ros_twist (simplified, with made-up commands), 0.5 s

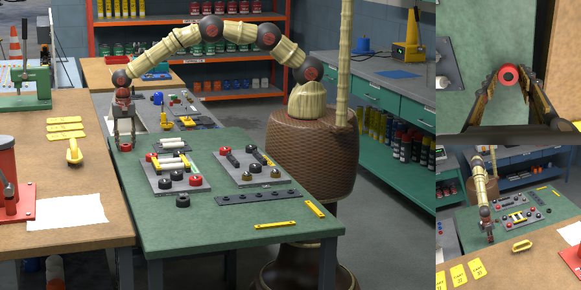R 774 -190 23, -1 0 -100, 100 -5 -1, 46. Base. Camera 1176 2330 832, -29 -91 -31, -95 31 0

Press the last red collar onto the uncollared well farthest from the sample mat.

twist: {linear: {x: 0.000, y: 0.001, z: 0.035}, angular: {x: 0.00, y: 0.00, z: 0.00}}
gripper: {position: 0.038}
cmd_vel: {linear: {x: 0.000, y: 0.000}, angular: {z: 0.000}}
